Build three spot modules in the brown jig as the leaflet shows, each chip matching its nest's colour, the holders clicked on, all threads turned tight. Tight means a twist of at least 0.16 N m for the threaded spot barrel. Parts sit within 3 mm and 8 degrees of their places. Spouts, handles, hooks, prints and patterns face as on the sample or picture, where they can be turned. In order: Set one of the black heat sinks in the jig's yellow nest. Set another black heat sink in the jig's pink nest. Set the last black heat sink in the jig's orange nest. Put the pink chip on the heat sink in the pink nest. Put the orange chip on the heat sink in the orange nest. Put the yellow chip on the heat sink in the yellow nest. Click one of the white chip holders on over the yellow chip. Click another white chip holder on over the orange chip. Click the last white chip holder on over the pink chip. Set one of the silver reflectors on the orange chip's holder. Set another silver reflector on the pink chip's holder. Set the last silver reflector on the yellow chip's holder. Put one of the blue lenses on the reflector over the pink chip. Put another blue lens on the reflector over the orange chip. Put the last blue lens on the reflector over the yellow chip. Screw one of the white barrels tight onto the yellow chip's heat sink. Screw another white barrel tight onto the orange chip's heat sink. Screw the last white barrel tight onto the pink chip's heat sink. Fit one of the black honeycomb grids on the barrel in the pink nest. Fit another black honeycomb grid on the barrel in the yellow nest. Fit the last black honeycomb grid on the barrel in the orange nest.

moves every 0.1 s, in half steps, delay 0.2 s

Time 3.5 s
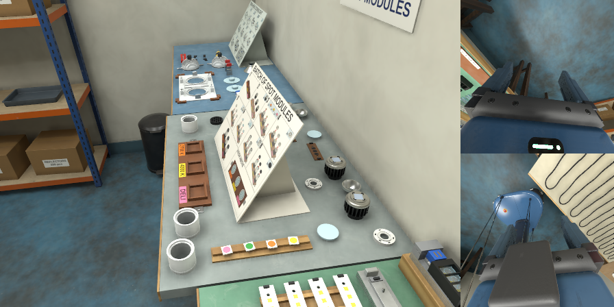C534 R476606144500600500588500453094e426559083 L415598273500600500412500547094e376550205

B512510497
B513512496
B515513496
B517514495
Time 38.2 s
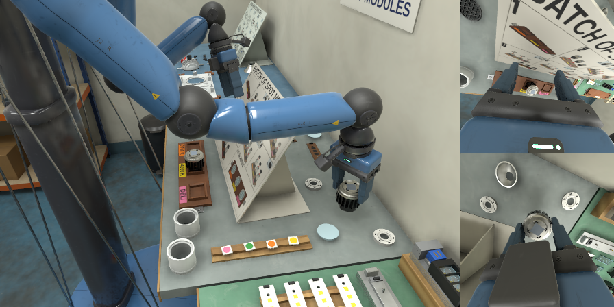C534 R556623395510599511564503423057e468568384 L498596488529591471537461415074e416582483

R405482462501492504500 L556446569488470482500
R402484473499490504500 L555472566495472495500
R398486484497490503500 L557500561501474506500
R397490498497492503500 L557534555508480517500
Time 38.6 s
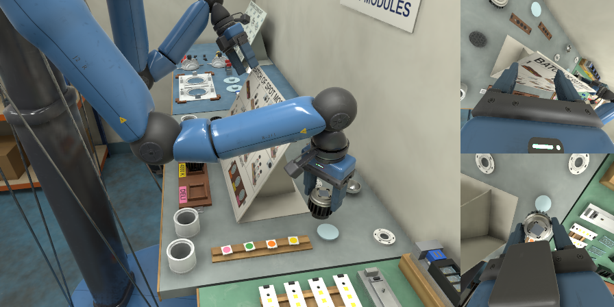C534 R536619385506599513568505427057e452577380 L510583503549582471546448428074e429583488

R398494510496494501500 L556560551512486526500
R401498524496494501500 L554576548515492530500
R403502534498494500500 L551582544515498531500
R407504543498494498500 L546586541515500531500
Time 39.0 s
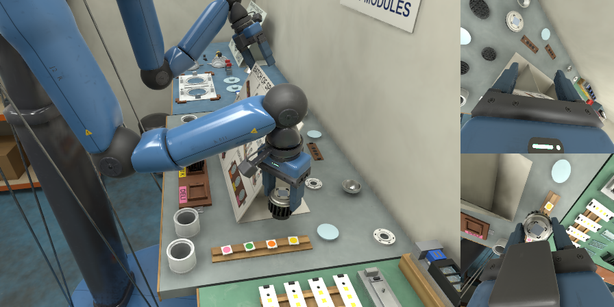C534 R513616386505599510572503431057e432582382 L523593515539590482562460433074e442582495

R413506552500494498500 L542586540517502531500
R419510561500494498500 L538586541517504529500
R425514568502494498500 L537586537514504526500
R430516573503494497500 L529578528511502522500
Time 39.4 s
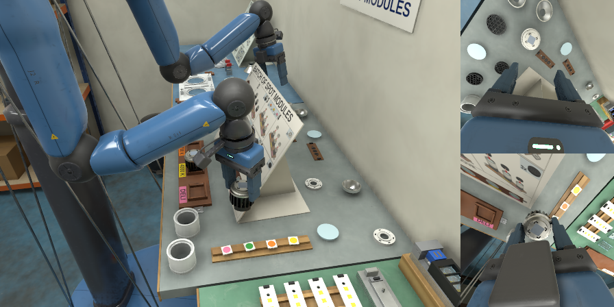C534 R493617396506599508575501434057e412583381 L533612525516598492569484429074e456579500

R435518578503494497500 L521564520510502516500
R438522579503492497500 L511546512506502509500
R440524579505492497500 L503530503
R450528568505494497500 L500514500
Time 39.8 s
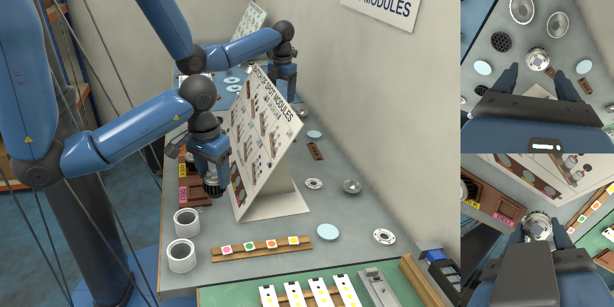C534 R478621412508599509578500438057e402581374 L539627531500600500569499427074e465575502

R461530554
R477528534504498499500
R489522517
R497512507
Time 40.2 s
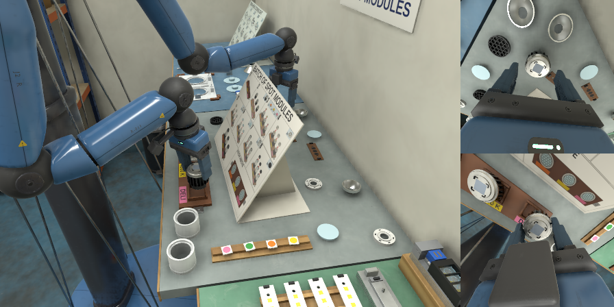C534 R468627426510599512581499441057e401580368 L539630531500600500568500427074e464575502

hold
hold
hold
hold
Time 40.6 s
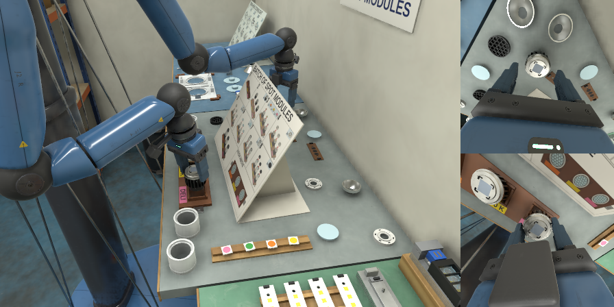C534 R467630427509599513581500441057e401580367 L539630531500600500568500427074e464576502

R500510500
R500520500
R500520500
R500518500
R500516500
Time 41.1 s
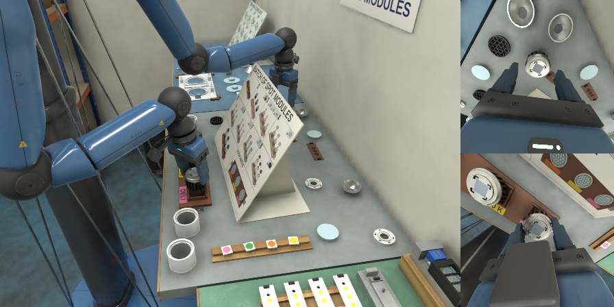C534 R467633427509599513581500441057e401580367 L539630531500600500568500427074e464576502

R500514500
R500508500
R500502500500500500504
hold
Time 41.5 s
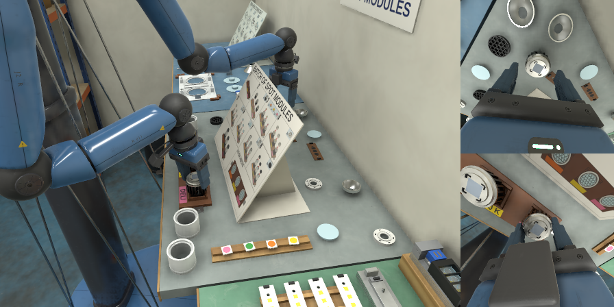C534 R467636427510599513581500441057e401580367 L539630531500600500568500427074e464575502

hold
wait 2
R500502500500500500512 L502508500
L502518502
L502528502
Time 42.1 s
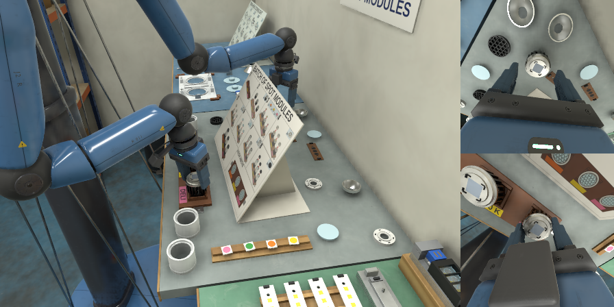C534 R467636427509599514581500441069e401580367 L539631531500600500568500427074e464575502

L500534500
L500528498
R498498498 L500516500500500500477
R498488498 L500508500
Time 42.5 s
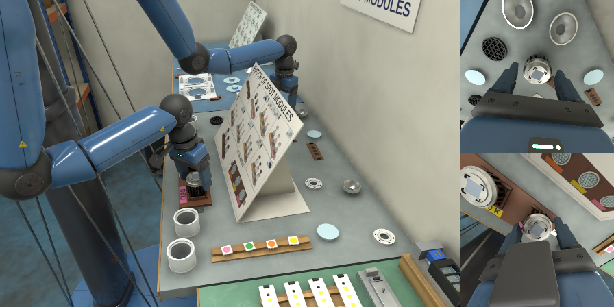C534 R467636427509599513581500441069e401580367 L539637531500600500568500427074e465575502

R500474500500500500465 L500502500
R502456498498502500500
R505446493498504500500
R510456473499510504500
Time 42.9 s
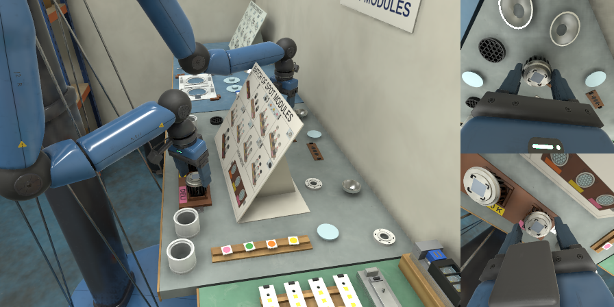C534 R467631427509599513581500441069e401580367 L539638531500600500568500427057e465575502

R518476451495518507500
R527494428493526508500 L500500500500500500493
R534506415493532508500 L500496500500500500504
R537514408493534508500 L500486500
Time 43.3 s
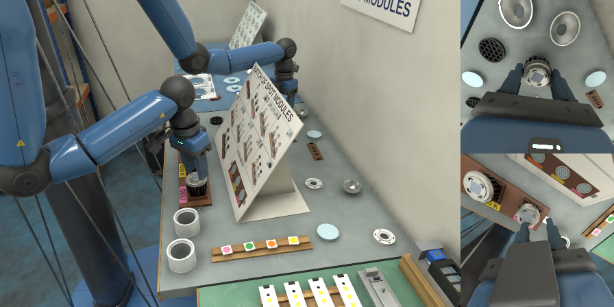C534 R471624416507599509572502431034e399581371 L539638531500600500568500427057e465575502

R537518408493534508500 L496470501
R535522410493534506500 L482450502
R535526410495534503500 L462436504502496498500
R535528410495534503500 L436438508501494496500
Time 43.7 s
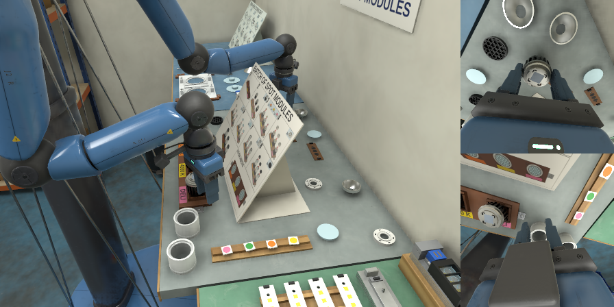C534 R479628396502600504552502414034e400581378 L538632531500600500568500427057e463576502

R532532415495532503500 L414450511501492496500
R526536433495526503500 L406458509503492497500
R520538451496518501500 L403460505505492497500
R514534470498510498500 L403464495508496498500
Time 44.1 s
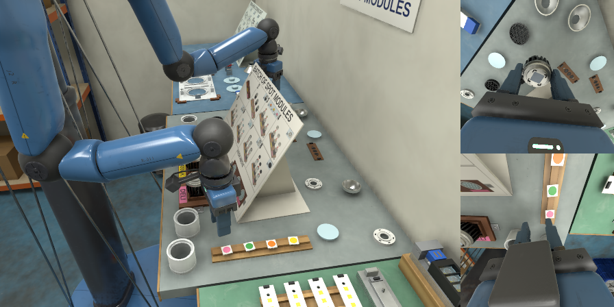C534 R486635379500600501530501405034e406582382 L521620533504600502572498431057e449581498

R504524489498504500500 L402468483510500500500
R500512498498502500500 L406472465515504501500
L413478450517508504500
L422488435516512509500
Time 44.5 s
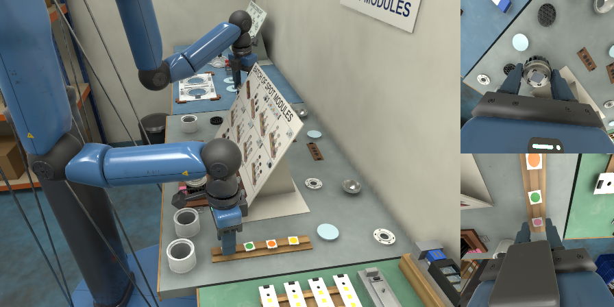C534 R488641375500600500525500403034e408583383 L500613529505599510573503431057e430583489

L430498423512516510500
L433508421506518511500
L435518420498518511500
L433528421490520508500
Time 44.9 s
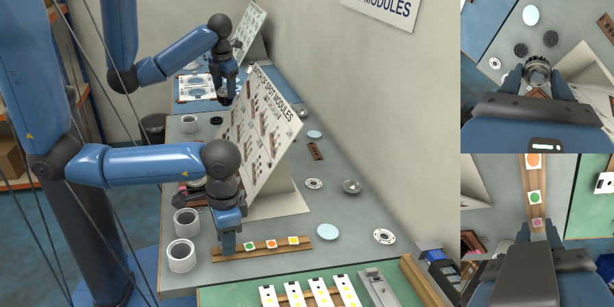C534 R488641375500600500525500403034e408583383 L483612513501598520564515424057e410581484

L429534421483522506500
L432538423478520503500
L436540424478518501500
L446540432484516500500
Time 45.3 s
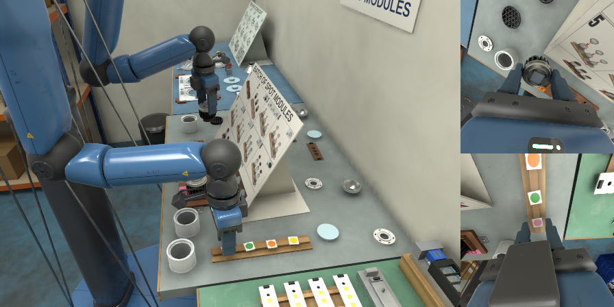C534 R488641375500600500525500403034e408583383 L469619496499600509551509414057e391574487

L461540445487512499500
L478534466
L490526484496502499500
L499514494
